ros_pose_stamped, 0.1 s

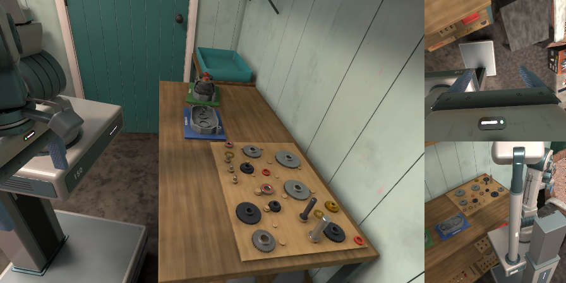R 235 -241 1031, 0 0 -100, 0 -100 0, 110. Base. Camera 489 -460 1341, 0 81 -59, 98 10 15
pose: {position: {x: 0.2354, y: -0.2414, z: 1.0311}, orientation: {x: -1.000, y: 0.000, z: 0.001, w: 0.000}}
gripper: {position: 0.1100}
base: {forward: 0.0000, left: 0.0000, turn_left: 0.000}

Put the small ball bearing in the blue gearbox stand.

pose: {position: {x: 0.2346, y: -0.2413, z: 1.0313}, orientation: {x: -1.000, y: 0.000, z: 0.000, w: 0.000}}
base: {forward: 0.0219, left: 0.0009, turn_left: 0.093}
